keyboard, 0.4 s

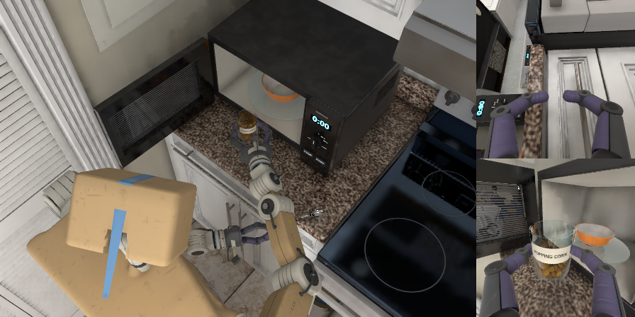R -8 1117 860, -18 16 97, 98 0 18, 56, tips 0 -42 146, 0 31 146. L 55 1338 616, 99 0 15, 0 100 0, 20, tips 0 19 130, 0 -18 130. Camera 2183, -3 83 55, 100 4 0

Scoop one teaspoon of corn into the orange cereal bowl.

R> r34 x15 L> r34 x1
